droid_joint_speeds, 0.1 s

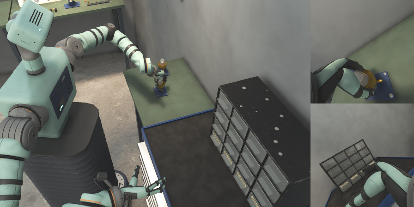R joints 0 65 5 118 -99 24 -123, 476 -298 303, 36 91 -20, 93 -37 3, 81, tips 13 -10 103, 18 89 104, 3 90 105. L joints 34 76 -53 111 62 -95 134, 438 417 66, 0 0 -100, -60 -80 0, 45, tips 14 -10 105, 20 -68 105, 5 -68 106. Torso joints 304. Base. Camera 564 -721 1069, -10 69 -71, 99 10 -4

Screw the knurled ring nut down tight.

[0.01, 0.00, -0.01, -0.02, 0.02, 0.00, -0.02, 0.00, 0.000, 0.000, 0.000, 0.000, 0.000, 0.000, 0.000, 0.000, 0.000, -0.25, 0.50, -0.03, -0.02, -0.62, 2.10, -2.26, 0.62, 0.000, 0.000, 0.000, 0.000, 0.000, 0.000, 0.000, 0.000, 0.000, 0.000, 0.000, 0.000, 0.00]
